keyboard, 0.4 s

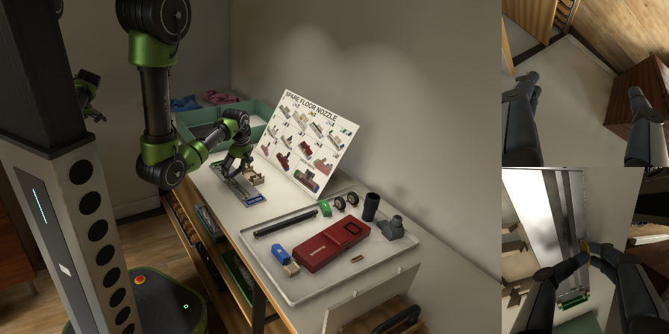R -61 708 1053, -34 93 -13, -78 -36 -51, 0, tips 0 -2 141, 12 12 147, -12 11 147. L -667 636 1287, -13 88 46, -53 33 -78, 126, tips 0 75 145, 12 -74 147, -12 -74 147. Base. Camera 1529, 1 53 85, 100 -2 0

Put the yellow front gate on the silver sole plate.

R> a1 f8 w2 k3 l2
